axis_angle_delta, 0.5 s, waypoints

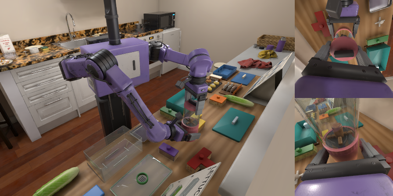R 512 129 95, 5 93 -38, 100 -5 0, 94. L 511 133 226, 0 0 -100, -97 25 0, 77. Base. Camera 919 -370 652, -72 47 -52, 56 83 -3

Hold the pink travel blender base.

right position: 0.0 0.1 0.0; rotation: -0.14 -0.88 -0.46 0.1; gripper: 6.4
left position: 0.0 0.0 0.2; gripper: 6.4
